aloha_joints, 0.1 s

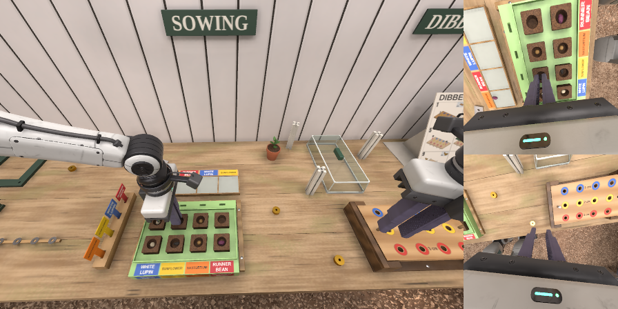R joints 98 85 -89 136 -83 96 67, 299 -330 195, 0 0 -100, -28 -96 0, 27. L joints 101 38 -121 117 87 -64 -11, 380 157 63, 0 0 -100, -100 -3 0, 7. Torso joints 391. Base. Head 0 46. Camera 151 0 561, 69 0 -72, 0 -100 0
[1.764, 0.657, -2.120, 2.043, 1.514, -1.117, -0.186, 0.06, 1.712, 1.486, -1.558, 2.368, -1.453, 1.672, 1.167, 0.21, 0.391, 0.000, 0.000, 0.000, -0.001, 0.802]

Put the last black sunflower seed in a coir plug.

[1.764, 0.658, -2.120, 2.044, 1.514, -1.117, -0.186, 0.19, 1.712, 1.486, -1.558, 2.368, -1.453, 1.672, 1.167, 0.21, 0.391, 0.000, 0.000, 0.000, -0.001, 0.802]
